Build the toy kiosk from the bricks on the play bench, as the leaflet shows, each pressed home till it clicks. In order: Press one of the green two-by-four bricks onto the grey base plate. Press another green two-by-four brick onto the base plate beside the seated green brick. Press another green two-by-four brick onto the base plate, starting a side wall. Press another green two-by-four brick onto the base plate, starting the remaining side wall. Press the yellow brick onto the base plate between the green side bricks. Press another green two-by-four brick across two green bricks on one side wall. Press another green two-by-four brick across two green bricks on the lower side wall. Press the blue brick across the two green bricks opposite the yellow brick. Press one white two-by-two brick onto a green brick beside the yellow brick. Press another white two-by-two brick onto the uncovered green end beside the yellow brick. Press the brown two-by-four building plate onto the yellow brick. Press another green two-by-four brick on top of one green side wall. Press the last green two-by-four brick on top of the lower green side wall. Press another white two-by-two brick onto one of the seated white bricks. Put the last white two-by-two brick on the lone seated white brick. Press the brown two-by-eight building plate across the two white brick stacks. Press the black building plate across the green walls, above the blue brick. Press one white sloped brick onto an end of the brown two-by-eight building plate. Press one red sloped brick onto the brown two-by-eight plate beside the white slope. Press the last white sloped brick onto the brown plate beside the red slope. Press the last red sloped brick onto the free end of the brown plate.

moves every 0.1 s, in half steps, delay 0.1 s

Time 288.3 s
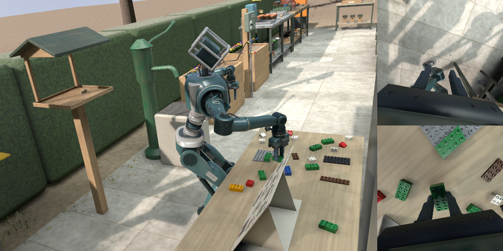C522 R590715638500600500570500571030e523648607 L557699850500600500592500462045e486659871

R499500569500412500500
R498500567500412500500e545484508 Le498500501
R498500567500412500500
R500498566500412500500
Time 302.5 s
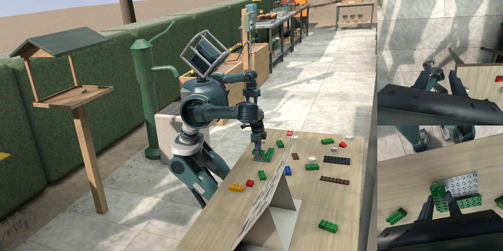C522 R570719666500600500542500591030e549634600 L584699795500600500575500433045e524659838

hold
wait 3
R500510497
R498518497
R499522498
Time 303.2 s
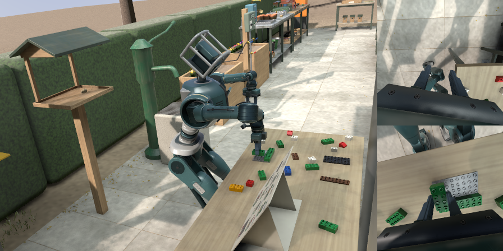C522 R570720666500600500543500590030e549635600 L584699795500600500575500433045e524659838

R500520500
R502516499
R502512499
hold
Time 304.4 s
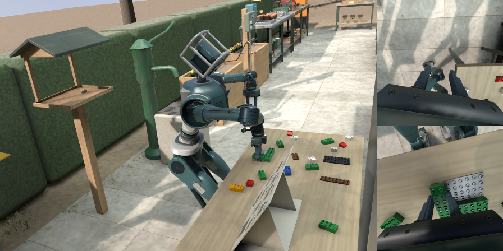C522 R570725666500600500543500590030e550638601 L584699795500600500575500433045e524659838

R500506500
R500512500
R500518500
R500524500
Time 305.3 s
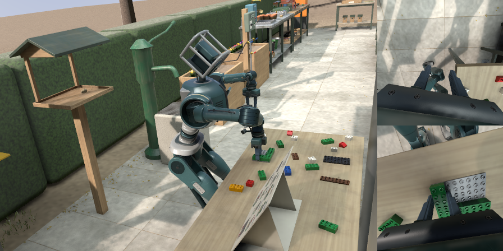C522 R570727666500600500543500590030e550639601 L584699795500600500575500433045e524659838

R500504500501500502511
R500500500
hold
hold
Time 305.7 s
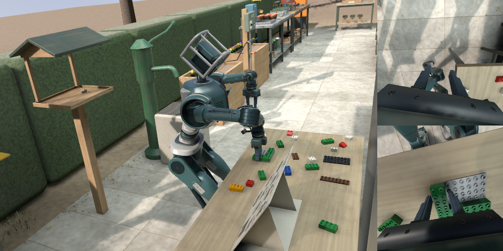C522 R570727666500600500542500591041e550639601 L584699795500600500575500433045e524659838

R500496500500500500503
R500474500e495478496
R507452495500498500500e489464495
R538446478500492500500
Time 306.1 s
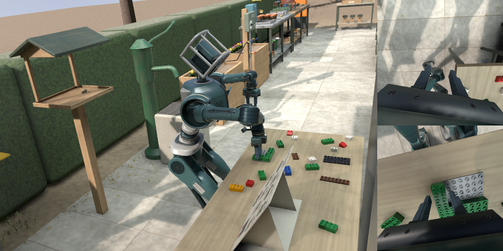C522 R570723665500600500542500591044e550638601 L584699795500600500575500433045e525659838

R572454459500488500500
R599472443500484500500
R613488438500480500500
R618496434500480500500
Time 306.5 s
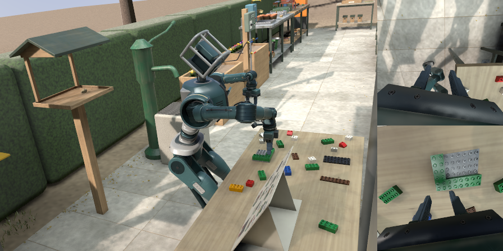C522 R587715656499600500533500594044e546633598 L584699795500600500575500433045e525659838

R619496433499478498500
R618496432499478498500
R617498433499480498500
R608500438499482498500
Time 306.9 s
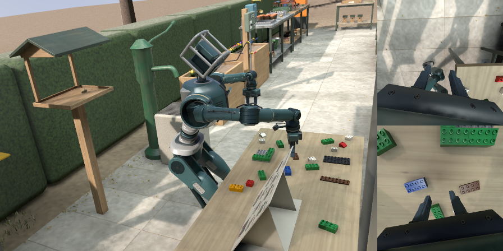C522 R612714641499600501518500598044e551638601 L584699795500600500575500433045e524659838

R595504448499484498500
R567514463499488498500
R538522481499492498500
R516516491
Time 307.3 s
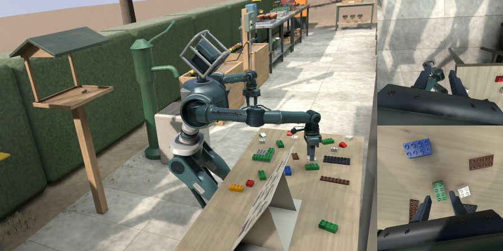C522 R630716631499600501508499600044e558644611 L584699795500600500575500433045e524659838

R506506498
hold
hold
hold
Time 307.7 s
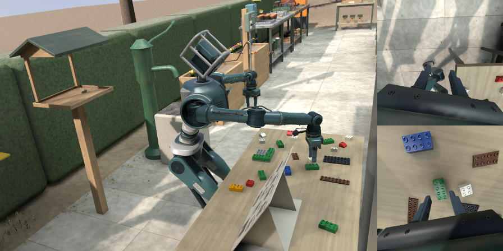C522 R631717630500600500507500600044e560646613 L584699795500600500575500433045e524659838

hold
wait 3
R500524503
R500546503
R500550503
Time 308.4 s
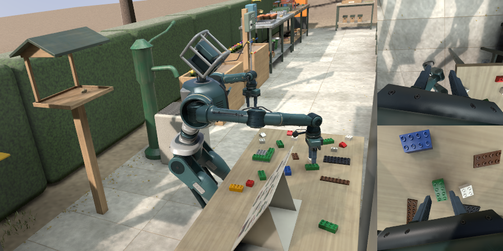C522 R631721631500600500507500600044e560647613 L584699795500600500575500433045e525659838

R500540500
R502526499
R500514500500500500460
R500504500500500500460
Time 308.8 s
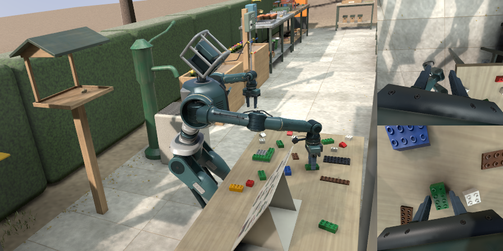C522 R631728631500600500507500600044e561652615 L584699795500600500575500433045e524659838

R500502500500500500460
R500500500500500500465
hold
hold
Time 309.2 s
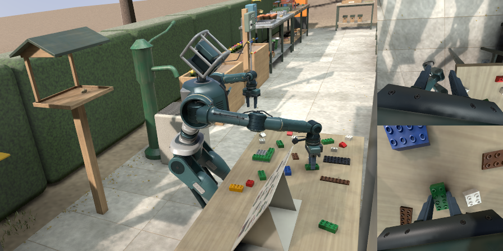C522 R631728631500600500507500600030e561652615 L584699795500600500575500433045e524659838

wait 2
R502476499
R497452502e495464489
R479438522500504500500
R459440546500508500500
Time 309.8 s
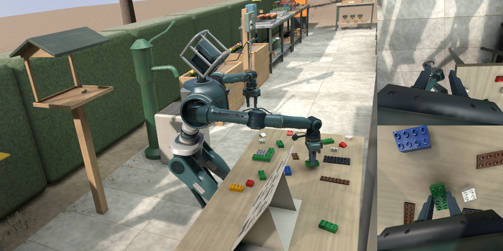C522 R630722632500600500508500600030e560648614 L584699795500600500575500433045e524659838

R436462569500512500500
R422488587501516502500
R415502594501518502500
R415502594501518502500
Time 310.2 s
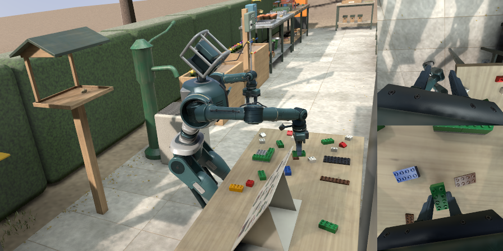C522 R616715647500600500518500598030e556639608 L584699795500600500575500433045e524659838

R415502594501518502500
R415502594501518502500e509478520
R416502596500518500500
R416502593500518500500
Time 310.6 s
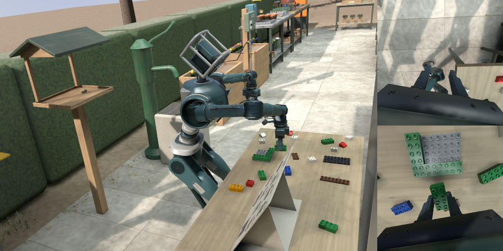C522 R598715668500600500531500595030e556635610 L584700795500600500575500433045e524659838

R423504586501516502500
R434508573501514502500
R454516552501510502500
R474520528
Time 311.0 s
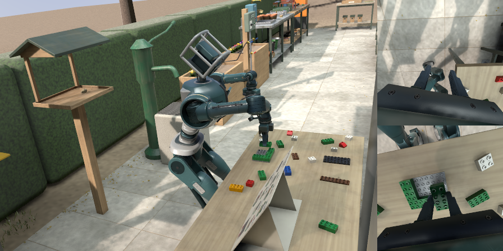C522 R582717685500600500541500591030e561633618 L584699795500600500575500433045e525659838

R491514511500502500500
hold
hold
hold
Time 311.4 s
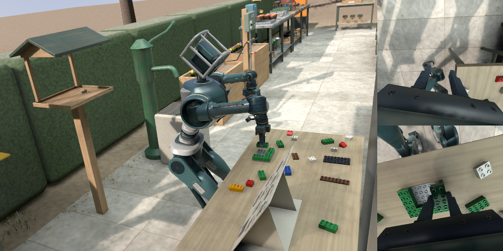C522 R580719688500600500542500591030e562634621 L584699795500600500575500433045e525659838

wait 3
R499518498
R499534496500502500500
R500530497
R502514499
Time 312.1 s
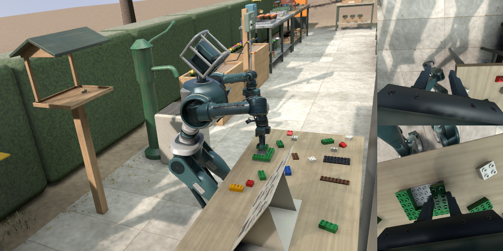C522 R580723687500600500543500590030e563636621 L584699795500600500575500433045e525659838

R502506499
hold
hold
hold
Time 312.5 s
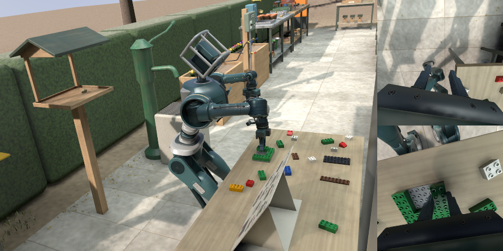C522 R580725687500600500543500590030e563637621 L584699795500600500575500433045e525659838

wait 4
R500502500
R501506502
R501508502
R500512500
R499516498
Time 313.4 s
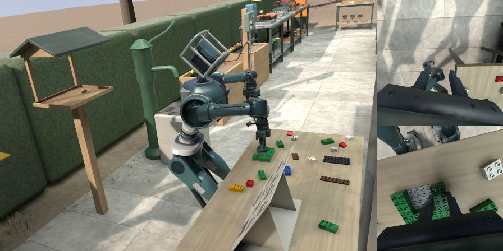C522 R580726687500600500543500590030e563638622 L584699795500600500575500433045e525659838

R499524498
R499528498
R499526498
hold
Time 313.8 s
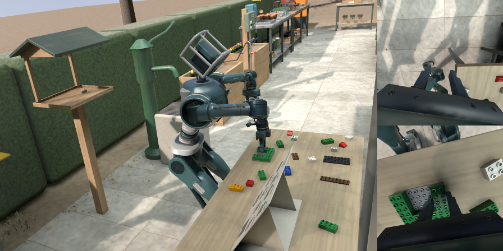C522 R580727687501600500543500590030e563639622 L584699795500600500575500433045e524659838

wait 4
R499512498
R499502498501500502511
R499500498
hold
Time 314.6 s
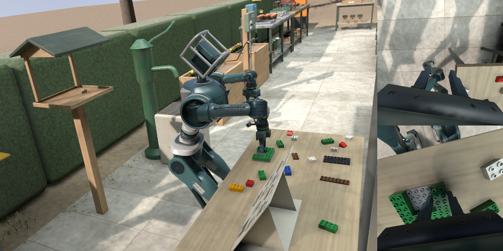C522 R580727687500600500543500590040e563639622 L584700795500600500575500433045e524659838

hold
R500496500500500500503
R500474500e496474498
R494452492e489462488
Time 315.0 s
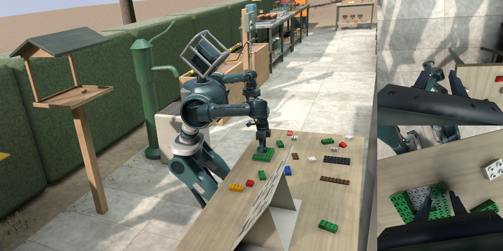C522 R580726687500600500543500590044e563639621 L584699795500600500575500433045e525659838

R477448460
R458458422500498500500
R445474397
R437490383
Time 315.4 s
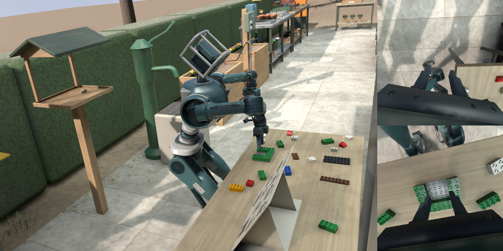C522 R574716676500600501542499591044e557631612 L584699795500600500575500433045e525659838

R434498378e397492399
R434500378498498501500e381496403
R434498378e361508410
R433498376e340520419
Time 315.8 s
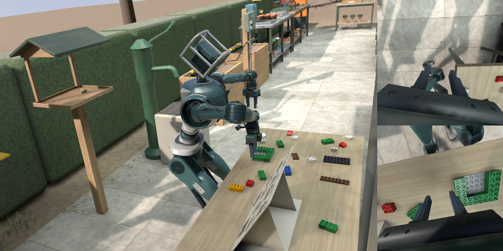C522 R559715650500600501541499591044e534629589 L584699795500600500575500433045e524659838

R434498378e326534437
R436498381497498500500e316552458
R437500386e315576484
R439500389498498501500
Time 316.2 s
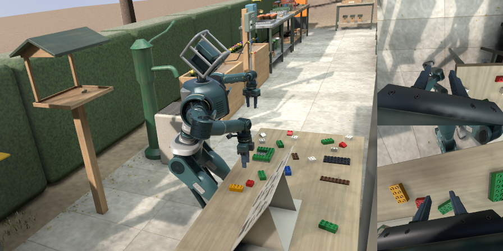C522 R545714624501600501541499591044e497637575 L584699795500600500575500433045e524659838

R441502392e350584530
R444504395e375556541
R454512417e419526535
R472520446
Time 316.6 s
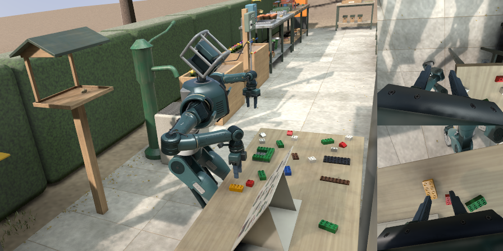C522 R533715603501600501540499591044e463653581 L584699795500600500575500433045e524659838

R488518472
hold
hold
hold
hold
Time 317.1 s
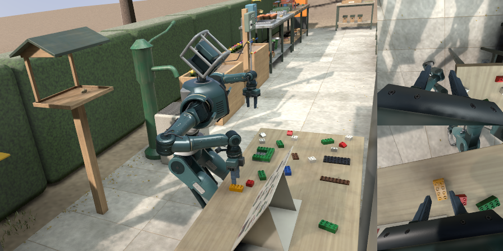C522 R530717598500600500540500592044e457655584 L584699795500600500575500433045e525659838

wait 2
R501522502
R502544503
R501548502
R500538500
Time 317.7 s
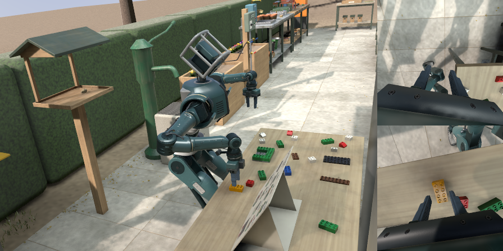C522 R531722598500600500540500592044e458654583 L584699795500600500575500433045e525659838

R500526500e510486493
R500514500500500500460
R500506500500500500460
R502500499500500500460
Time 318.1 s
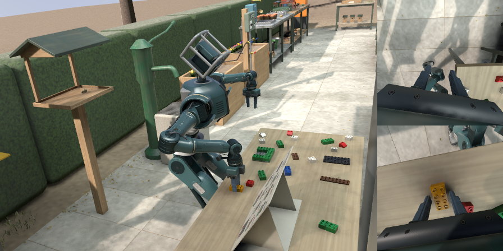C522 R530728598500600500540500592043e460652582 L584699795500600500575500433045e525659838

R500500500500500500466
hold
hold
hold
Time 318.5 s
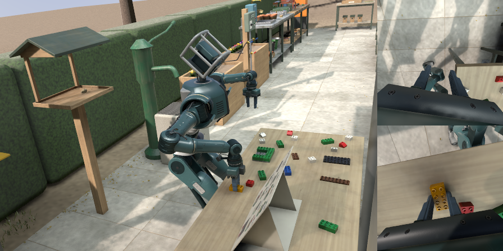C522 R530728598500600500540500592030e460652582 L584699795500600500575500433045e525659838

hold
R500476500
R503450505500498500500
R520440525500486500500
R543444551500470500500
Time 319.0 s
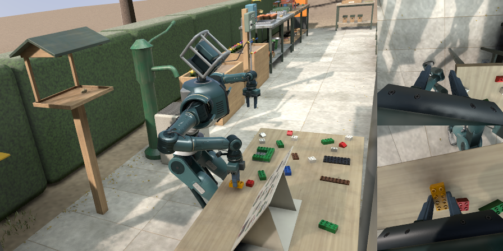C522 R531723598500600500540500592030e459652582 L584699795500600500575500433045e525659838

R563466576498454501500
R571488594498442501500
R572500603500438500500e656462478
R569502608502438499500e661462497
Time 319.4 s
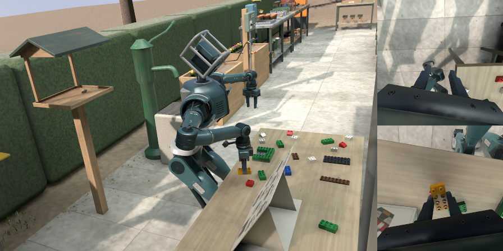C522 R545715616500600499503501600030e480647575 L584699795500600500575500433045e525659838

R565500610502438499500
R561502614503438500500
R556502615503438500500
R550500616502438499500e639488566
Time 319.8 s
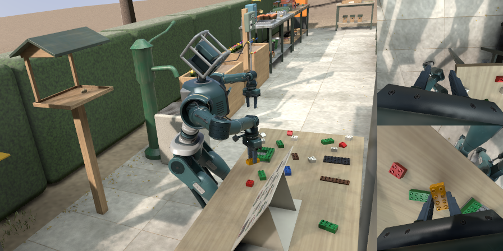C522 R559716640499600500457500590030e515640578 L584699795500600500575500433045e525659838

R545500620502438499500e631490582
R542500619502438499500e617496589
R534504611500444500500e598504590
R525508598502452499500e576508584
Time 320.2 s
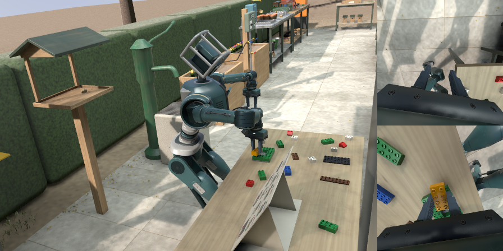C522 R568716666500600500421500562030e544638595 L584699795500600500575500433045e525659838

R518516568502466499500
R511518536502482499500
R503514515
R501506504500498500500
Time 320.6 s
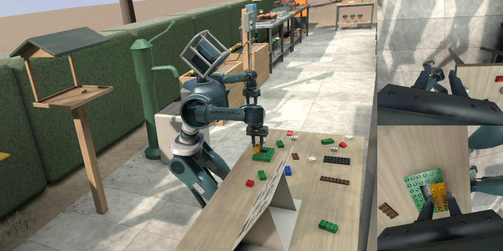C522 R571719678500600500410500543030e556641608 L584699795500600500575500433045e525659838

hold
hold
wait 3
R500506497
R502512496
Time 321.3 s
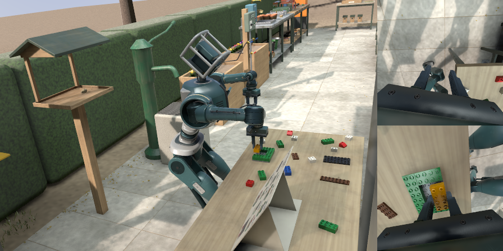C522 R571719679500600500410500543030e557641609 L584699795500600500575500433045e525659838

R502512496
R500510497
R500508500
R500508500
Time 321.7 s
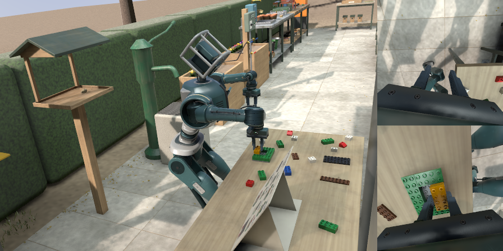C522 R572721678500600500410500543030e556642608 L584699795500600500575500433045e525659838

hold
hold
R500506500
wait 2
R500494500
R500484500
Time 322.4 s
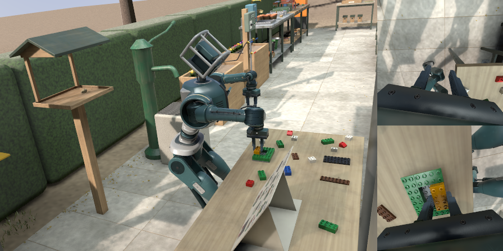C522 R572722678499600499410499543030e557643609 L584699795500600500575500433045e525659838

R500484500
hold
hold
hold
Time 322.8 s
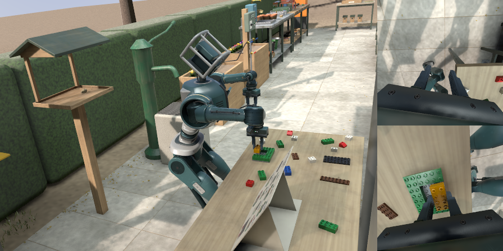C522 R572720678500600500410500543030e556641608 L584699795500600500575500433045e525659838

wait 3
R500504500
R498510501503500500500
R498510501
R500508500
